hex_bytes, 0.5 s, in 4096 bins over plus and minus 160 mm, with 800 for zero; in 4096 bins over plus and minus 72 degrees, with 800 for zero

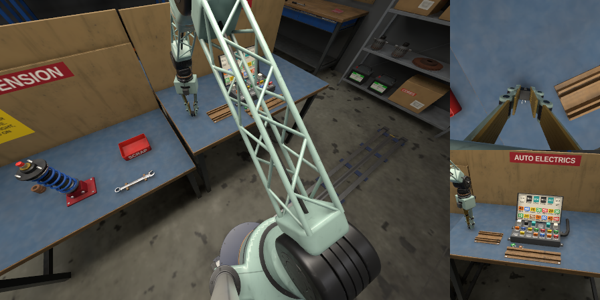R -221 698 807, 0 100 0, 100 0 0, 27. Base. Camera 1585, 0 82 57, 100 0 0

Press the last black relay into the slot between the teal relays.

79D88D8348067F59D8E1B800800800
